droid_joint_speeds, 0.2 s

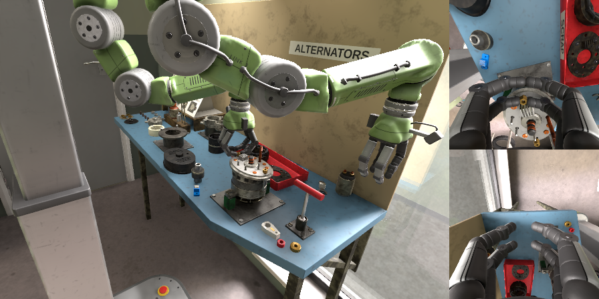R joints 22 6 47 51 132 131 -69, 526 -375 196, 0 0 -100, -100 1 0, 24, tips 19 -20 146, 18 20 147, -18 20 146, -18 -20 147. L joints -37 -7 24 90 128 136 -30, 372 -22 133, 0 1 -100, 96 -27 -1, 0, tips 18 8 130, 18 -5 130, -18 -13 130, -18 12 130. Torso joints 844. Base. Camera -97 -591 500, 54 72 -43, 81 -58 4

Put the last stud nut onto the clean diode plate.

[0.00, 0.00, 0.00, 0.00, 0.00, 0.00, 0.00, 0.81, 0.000, 0.000, 0.000, 0.000, 0.000, 0.000, 0.000, 0.000, 0.000, 0.000, 0.000, 0.000, 0.01, -0.03, 0.00, 0.04, 0.07, -0.09, -0.19, 1.00, 0.000, 0.000, 0.000, 0.000, 0.000, 0.000, 0.000, 0.000, 0.000, 0.000, 0.000, 0.000, 0.000, 0.000, 0.000, 0.00]
